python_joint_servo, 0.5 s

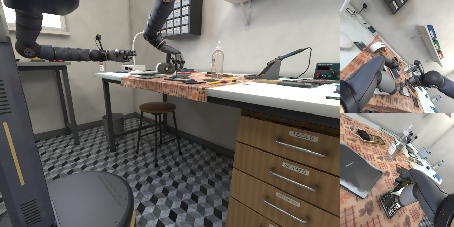R joints 74 -1 -106 66 41 -93 125, 600 -16 816, 13 -9 -99, 67 -72 16, 23, tips 15 28 124, 24 66 125, 7 66 125, -10 40 66, -21 39 60. L joints -17 28 6 103 121 -36 -4, 470 230 905, 29 -96 0, -96 -29 0, 35, tips 15 -22 124, 24 -72 125, 6 -72 125, -10 -40 66, -22 -39 59. Torso joints 703. Base. Camera -69 -724 856, 63 72 -29, 75 -66 0
right.servo_j([1.284, -0.019, -1.856, 1.153, 0.710, -1.623, 2.189])
right.gripper.move(0.023)
right.move_thumb(0.015, 0.028, 0.124)
right.move_index(0.024, 0.066, 0.125)
right.move_middle(0.007, 0.066, 0.125)
right.move_ring(-0.010, 0.040, 0.066)
right.move_little(-0.021, 0.039, 0.060)
left.servo_j([-0.290, 0.482, 0.111, 1.802, 2.114, -0.622, -0.063])
left.gripper.move(0.035)
left.move_thumb(0.015, -0.022, 0.124)
left.move_index(0.024, -0.072, 0.125)
left.move_middle(0.006, -0.072, 0.125)
left.move_ring(-0.010, -0.040, 0.066)
left.move_little(-0.022, -0.039, 0.059)
torso.move(0.703)
base.move(0.000, 0.000, 0.000)

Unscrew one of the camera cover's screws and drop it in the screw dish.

right.servo_j([1.273, -0.024, -1.861, 1.135, 0.711, -1.609, 2.185])
right.gripper.move(0.009)
right.move_thumb(0.015, 0.034, 0.124)
right.move_index(0.024, 0.057, 0.125)
right.move_middle(0.007, 0.058, 0.125)
left.servo_j([-0.286, 0.483, 0.108, 1.798, 2.113, -0.621, -0.060])
left.move_thumb(0.016, -0.022, 0.124)
left.move_index(0.024, -0.071, 0.125)
left.move_little(-0.021, -0.039, 0.059)
